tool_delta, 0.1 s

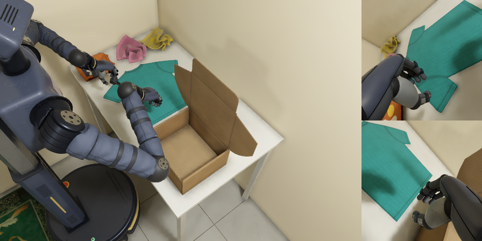R -147 1010 814, 0 100 0, 63 0 77, 26, tips 16 27 124, 21 67 125, 4 68 125, -12 70 122, -28 72 109. L -345 1030 984, 0 100 0, -76 0 -65, 26, tips 15 -26 124, 21 -66 125, 4 -68 125, -12 -70 122, -28 -72 110. Base. Camera 1933, 0 81 59, 100 0 0

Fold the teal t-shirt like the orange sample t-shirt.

R503501527500500500501t499497501i500502501m500501501r500501500l500500500 L493507520500500500503t500502501i500497500m500500501r500499500l500500500 B500500500
